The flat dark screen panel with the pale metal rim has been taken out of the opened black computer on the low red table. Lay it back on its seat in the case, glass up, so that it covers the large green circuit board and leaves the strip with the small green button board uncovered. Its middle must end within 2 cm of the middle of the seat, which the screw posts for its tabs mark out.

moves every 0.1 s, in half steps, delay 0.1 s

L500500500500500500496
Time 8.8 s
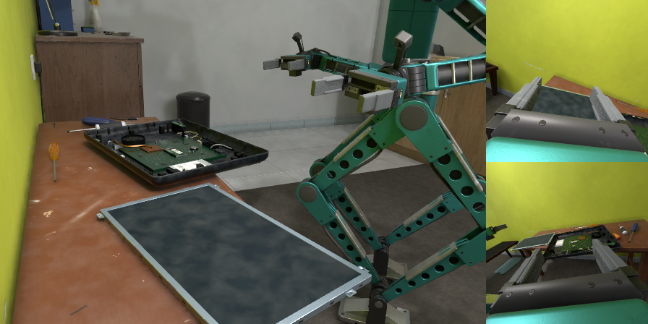C520 R530532586432507427427507569094e639537612 L541528417420507440440490579094e654508469

L502510496506500505500
L504526488516498513491e491516518
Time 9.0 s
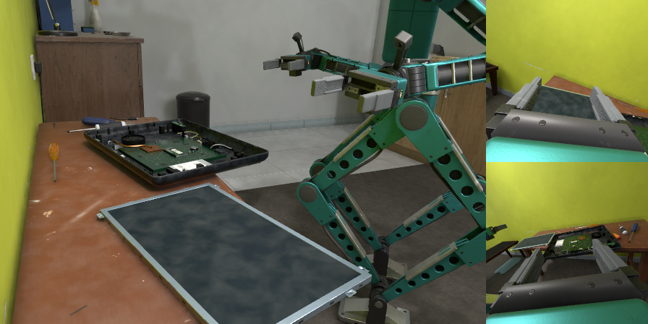C520 R530532586432507427427507569094e639537612 L541529417420507440440487579093e653509470

L505540485524496519500e491514504
L507546481528498521495e491512495
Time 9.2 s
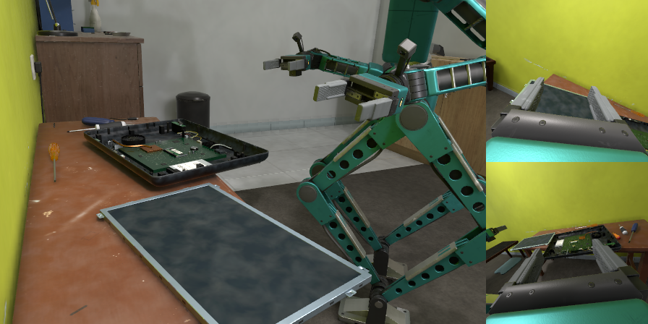C520 R530532586432507427428507569094e639537612 L541533415420507440440476576085e652511471

L505548480529498522500e490508488
L505548480530496524495
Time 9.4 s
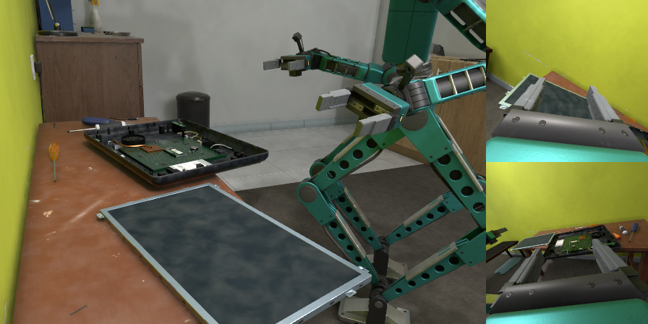C520 R530532586432507427428507569094e639537612 L542539413420507440442463573080e651512470

L507548481530496524500
L508548479531496522495
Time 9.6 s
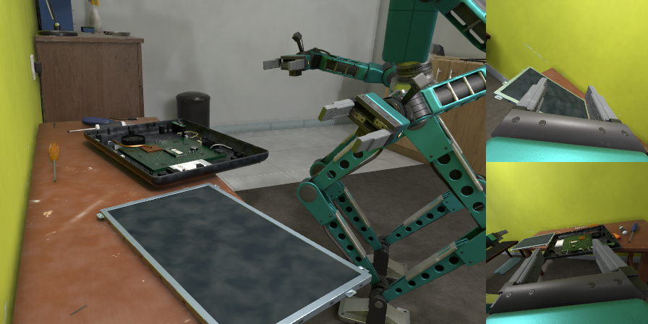C520 R530532586432507427427507569094e639537612 L543544410420506440445450567075e650512466

L508548479531496522500
L508550479530496524495
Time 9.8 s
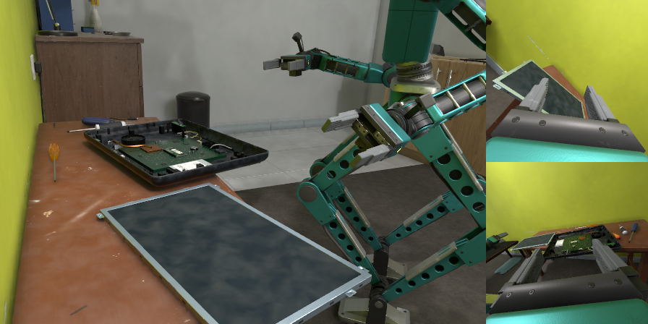C520 R530532586432507427427507569094e639537612 L543549408421506439450438560070e649512462

L506550479530498524500
L505548480531498522495
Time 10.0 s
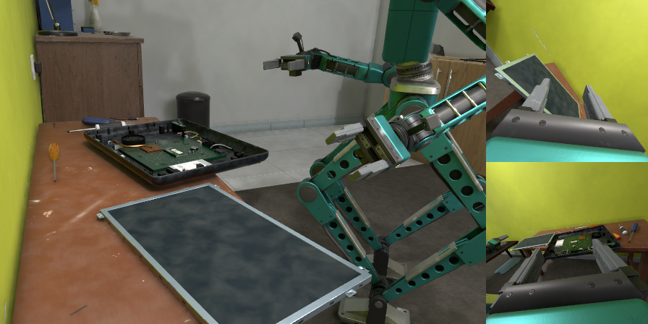C520 R530532586432507427427507569094e639537612 L544555406421505439456427552065e647512457

L507548481531496522500
L507548481531496522495
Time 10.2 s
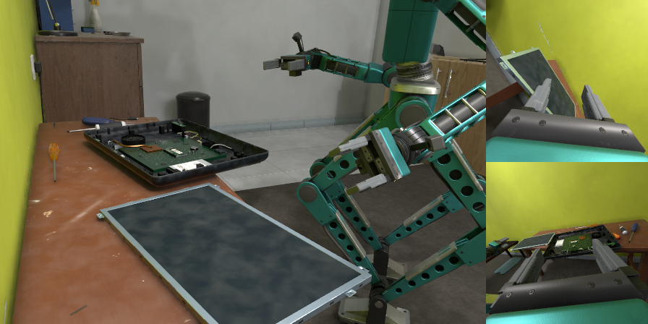C520 R530532586432507427428507569094e639537612 L545560404421505439462417542060e645513454

L505548480529496522500
L505548480529496522495
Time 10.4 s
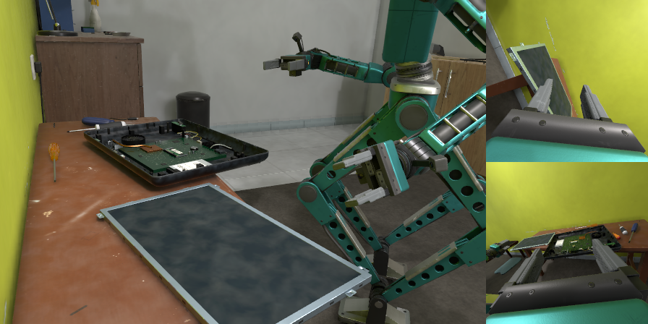C520 R530532586432507427428507569094e639537612 L546566402421506438469410532055e642514451

L506550479531496522500
L505550480531498522500
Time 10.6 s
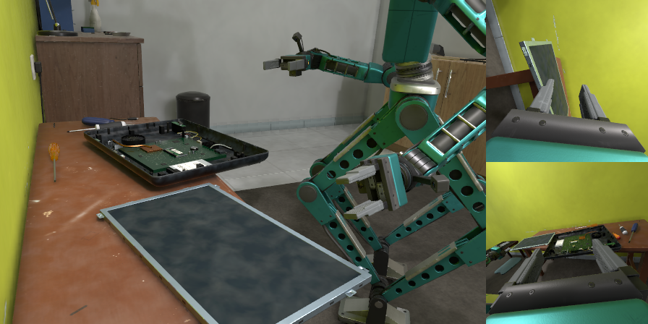C520 R530532586432507427428507569094e639537612 L546571399422506438477405520050e638515448

L503554481529498522500
L496560480529496522500
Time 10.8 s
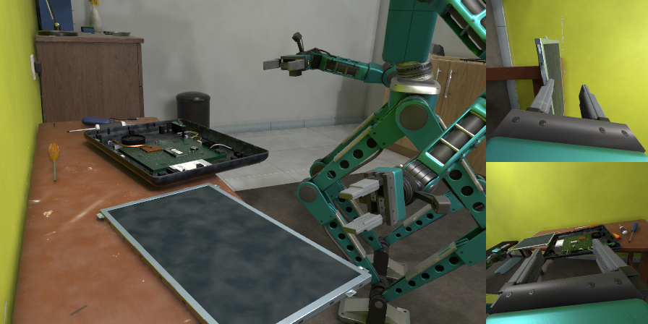C520 R530532586432507427428507569094e639537612 L547577397421506438485402509050e634517446

L490552479524496519500
L486538484514498512497
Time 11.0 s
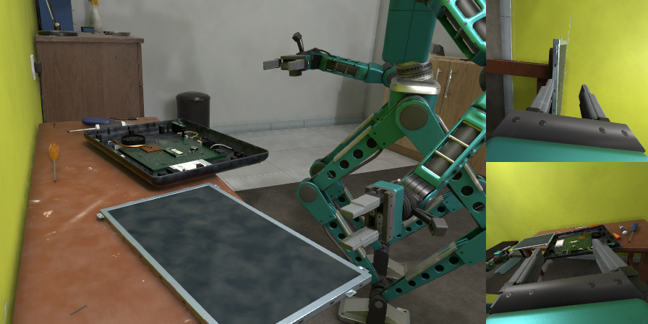C520 R530532586432507427428507569094e639537612 L546582395422506438491400501050e631519445

L488524489507498504500
L494510495
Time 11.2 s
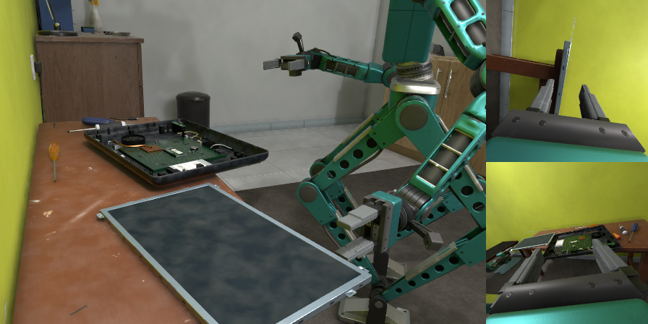C520 R530532586432507427428507569094e639537612 L544586393422506438495400497050e625522444

L498502499502500501500
hold
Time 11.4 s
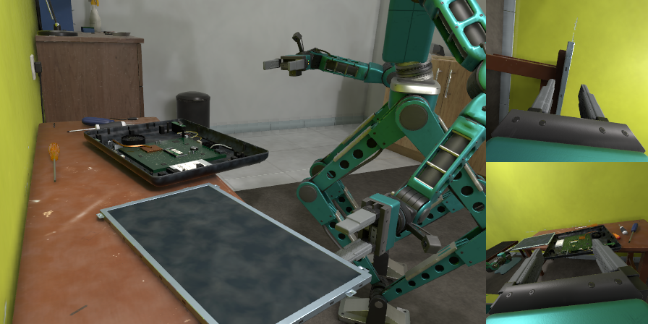C520 R530532586432507427428507569094e639537612 L544586393422506438495400496047e625522444

hold
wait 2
L488502489
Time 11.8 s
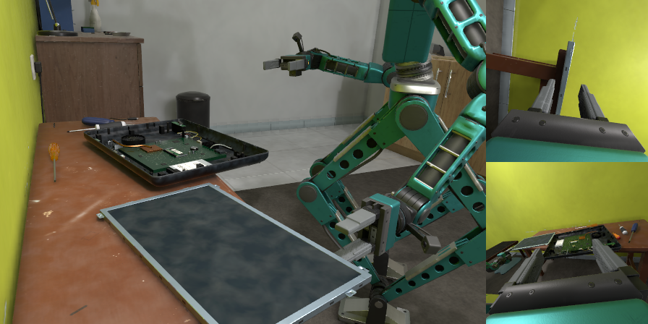C520 R530532586432507427428507569094e639537612 L544586393422506438496400496047e625522444

L473504478
L463504470
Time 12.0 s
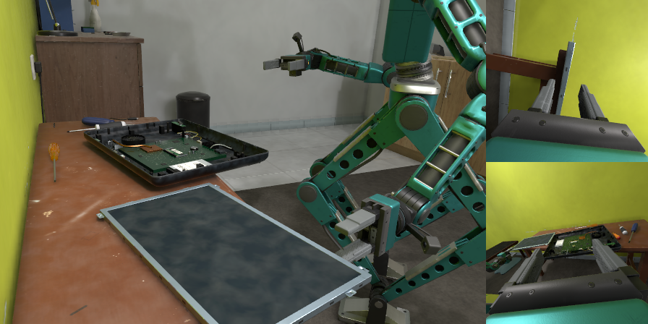C520 R530532586432507427428507569094e639537612 L542587392422506438496400496047e622523443

L462502469
L466502474
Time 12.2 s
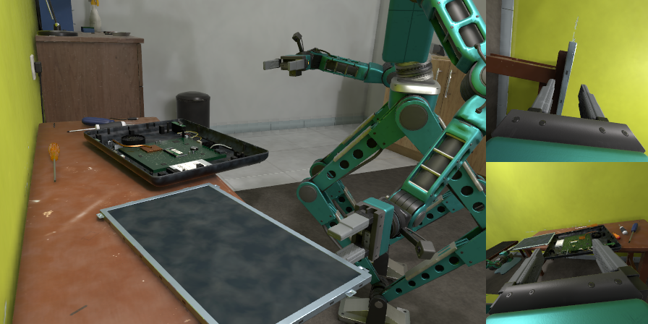C520 R530532586432507427428507569094e639537612 L538587388422506438496400496047e618524441

L474502480
L486502488
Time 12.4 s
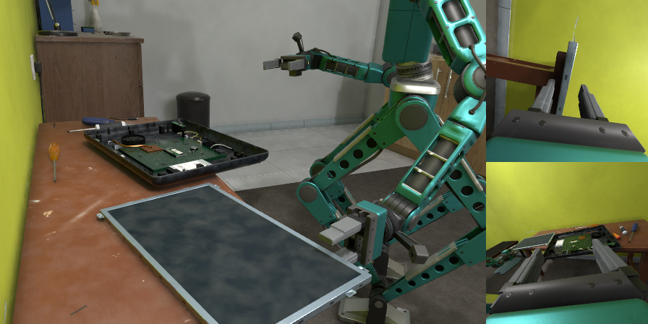C520 R530532586432507427428507569094e639537612 L534587386422506438496400496047e614525440

hold
L500500500
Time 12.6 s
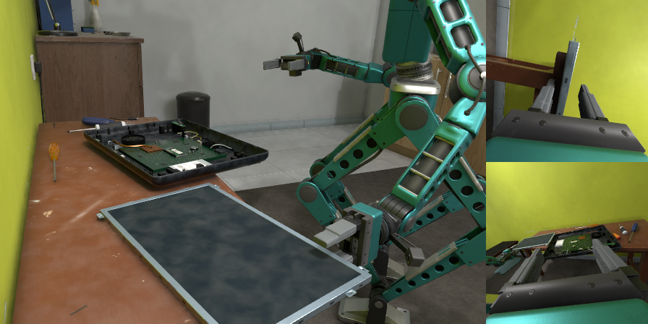C520 R530532586432507427428507569094e639537612 L533588384422506438495400496047e614525440

L500500500500500500460
L500500500500500500460
L500500500500500500460
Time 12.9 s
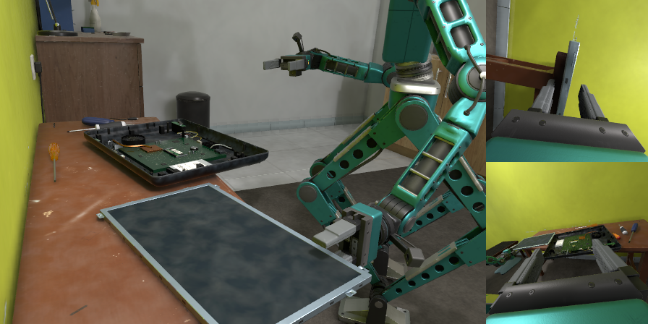C520 R530532586432507427428507569094e639537612 L533588384422506438495400496047e614525440

L500500500500500500460
L500500500500500500464
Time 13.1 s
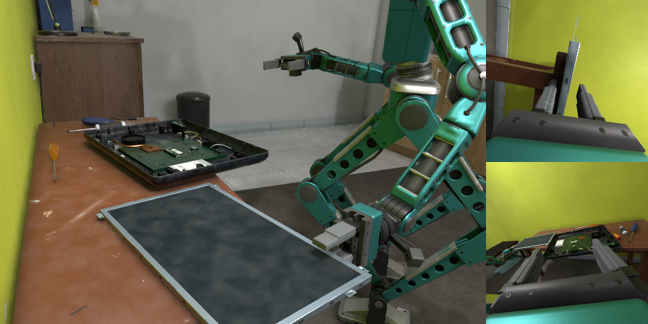C520 R530532586432507427428507569094e639537612 L533588385422506438495400496031e614525440

hold
hold
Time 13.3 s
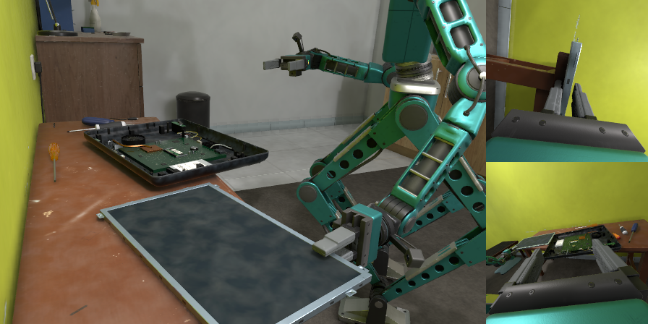C520 R530532586432507427428507569094e639537612 L533588385422507438495400496019e614525440

hold
L500494500
L509494505
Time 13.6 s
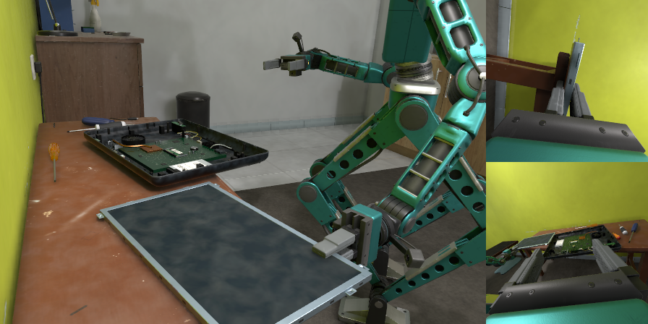C520 R530532586432507427428507569094e639537612 L533588385422507438495400496017e614525440

L521496511500502500500
L535498515500504500500
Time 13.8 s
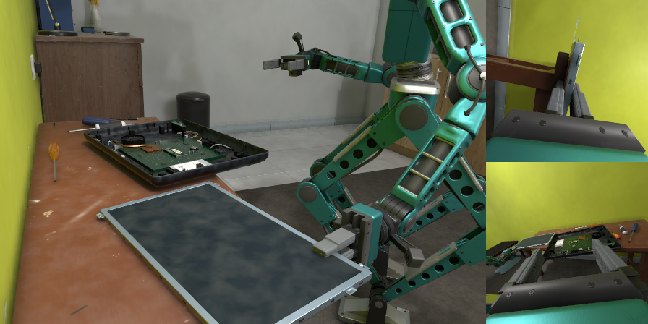C520 R530532586432507427428507569094e639537612 L534588385422506437495400496017e615524441

L541498521500506500500e536490505
L541498521500506500500
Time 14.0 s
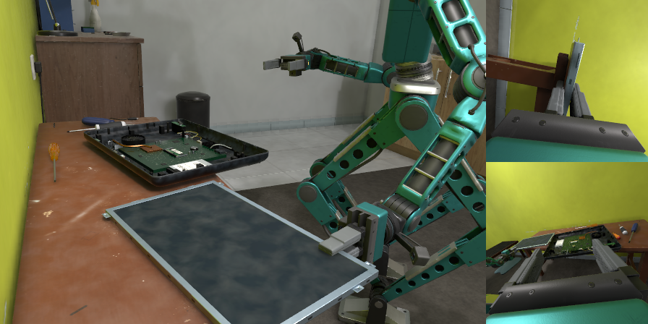C520 R530532586432507427428507569094e639537612 L538588387422506438495400496017e619523441

L539496520500506500500
L532494516500506500500
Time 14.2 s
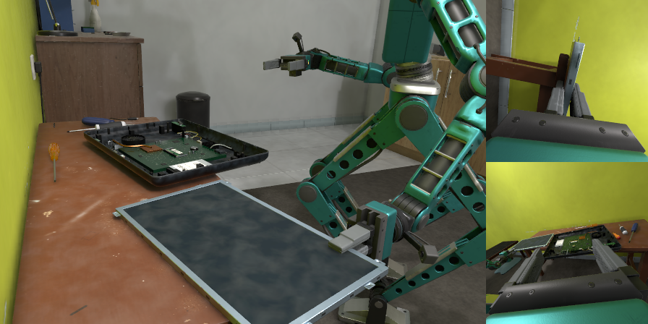C520 R530532586432507427428507569094e639537612 L543588389421506439495400496017e622522442

L522498514500506500530
L512500508
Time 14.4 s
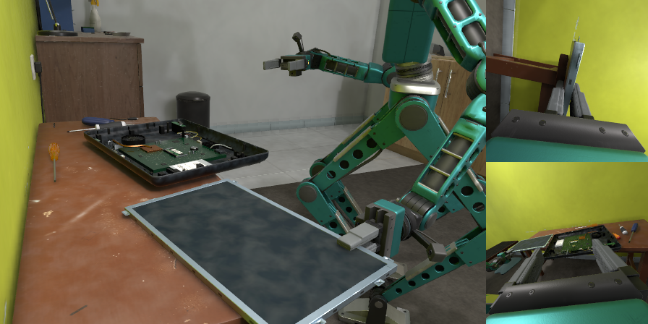C520 R530532586432507427428507569094e639537612 L546587390420506440495400496017e624521442

hold
hold
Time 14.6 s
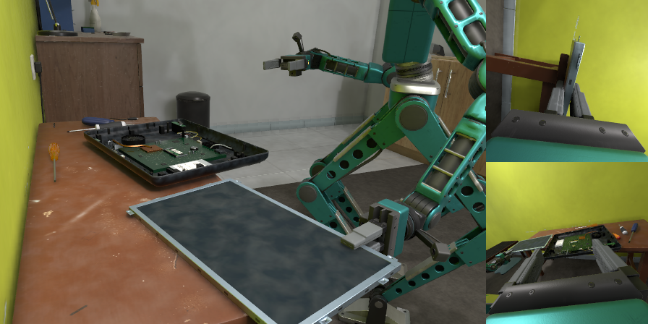C520 R530532586432507427428507569094e639537612 L546588391420506441495400496018e624521442

hold
hold
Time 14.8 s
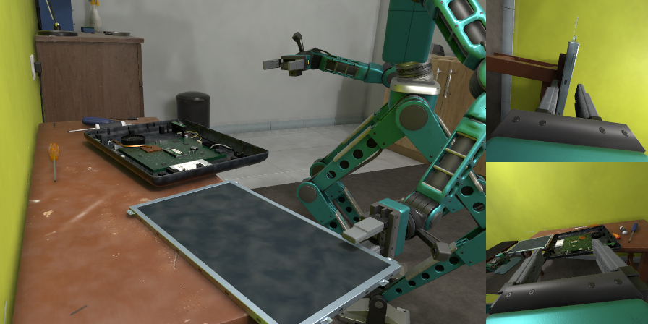C520 R530532586432507427427507569094e639537612 L547587391419506441495400496043e624521442

hold
hold
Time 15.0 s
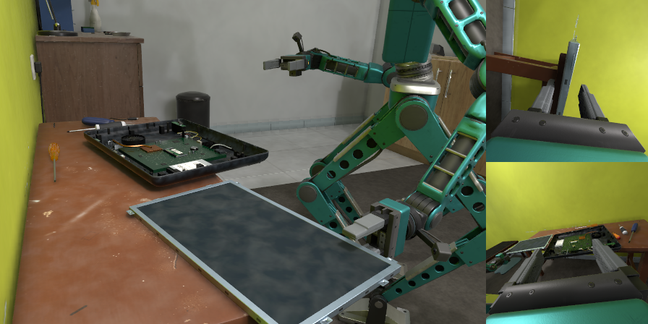C520 R530532586432507427428507569094e639537612 L547587391419506441495400496047e624521442

L499500502
L489500512500504500500
L478500527500508500505
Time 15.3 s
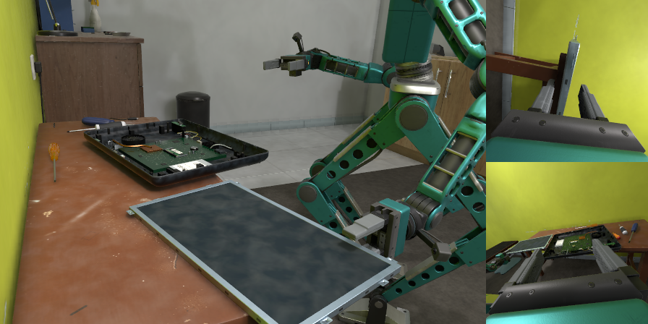C520 R530532586432507427428507569094e639537612 L546587392419506442495400496047e624521442

L460498543501514498500
L450496555503518499509
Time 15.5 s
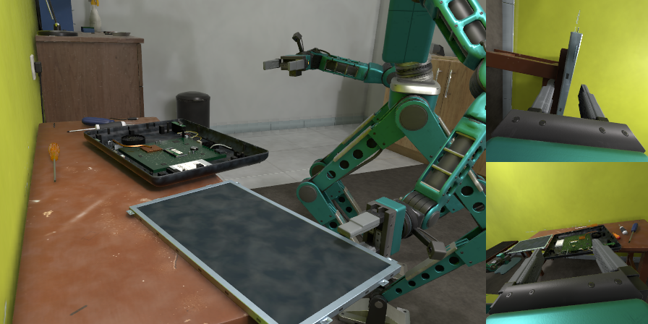C520 R530532586432507427428507569094e639537612 L543587395417506445495400496050e624521441

L446496562503520499500
L443496563503522499503
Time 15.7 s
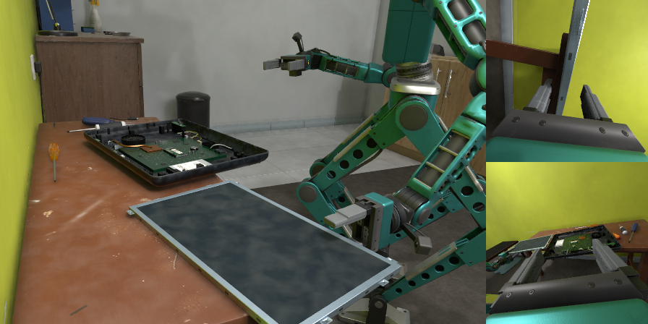C520 R530532586432507427428507569094e639537612 L537587402413507451494400496056e623521441

L446496562502522501500e486506497
L451498556502518501500
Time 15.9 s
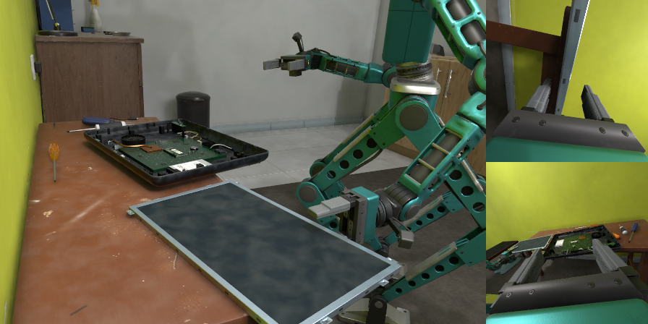C520 R530532586432507427428507569094e639537612 L531586409409508459494400495059e621522440

L463500542503514499500
L475498528503510499500
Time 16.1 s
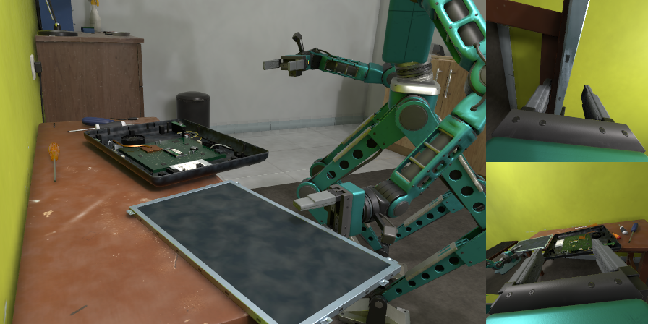C520 R530532586432507427428507569094e639537612 L526586415407508465493400495059e620522440

L488498514
L497500505500502500500
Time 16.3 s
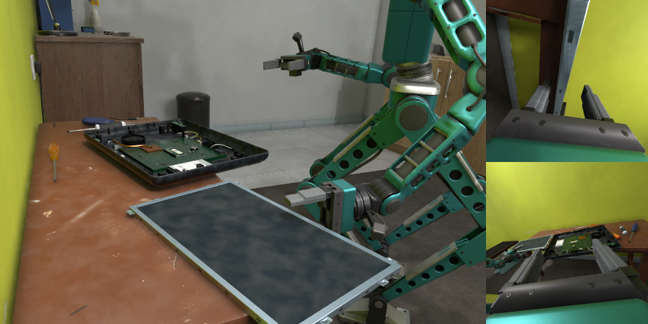C520 R530532586432507427428507569094e639537612 L524586417406509467493400494059e619522440

L500500500
hold
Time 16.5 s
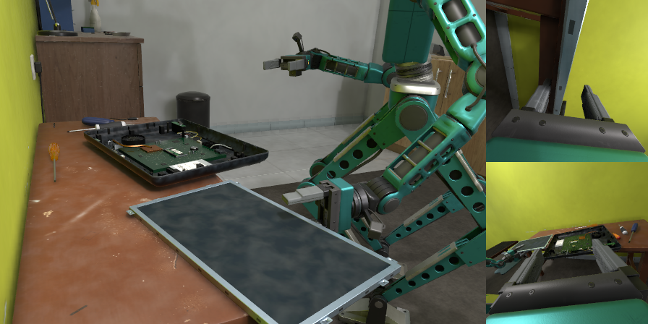C520 R530532586432507427428507569094e639537612 L523586418406509468493400494059e619522440

hold
hold
L490500497
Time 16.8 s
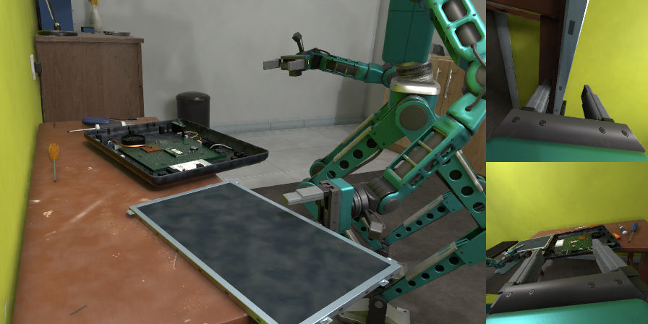C520 R530532586432507427428507569094e639537612 L523586418406509468493400494059e619522440

L481502493500498500500
L479502492500496500500
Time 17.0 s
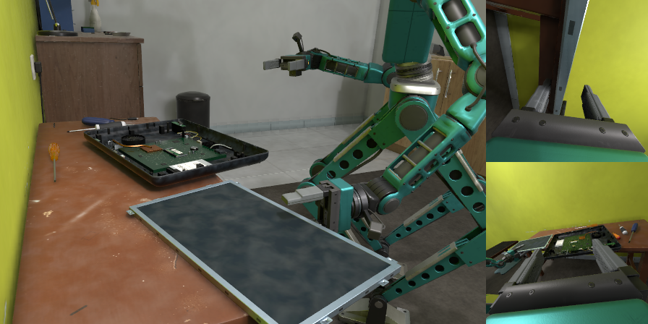C520 R530532586432507427428507569094e639537612 L522586417406509468493400495059e618523440

L483502494
L490500497
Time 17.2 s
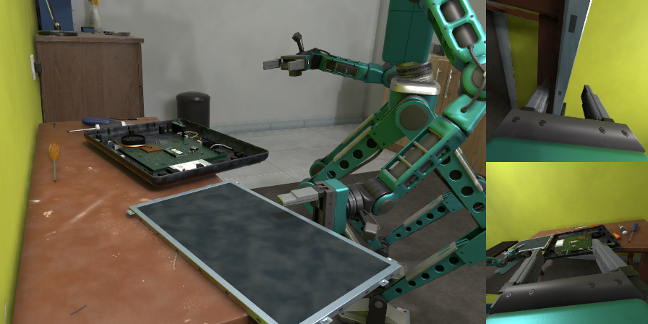C520 R530532586432507427428507569094e639537612 L520586416406508467493400494059e616524440

L496500500
hold
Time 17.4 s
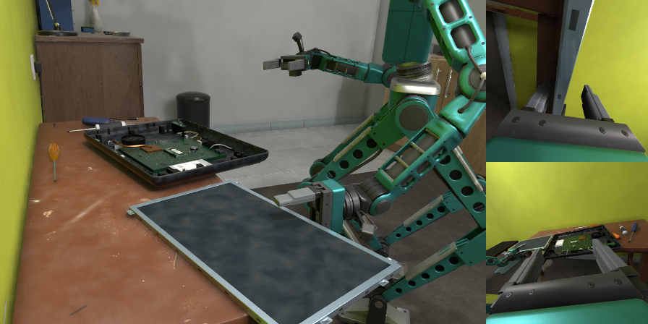C520 R530532586432507427428507569094e639537612 L519586416406509467493400494059e616524440

L500500500499500502460
L500500500499500502460
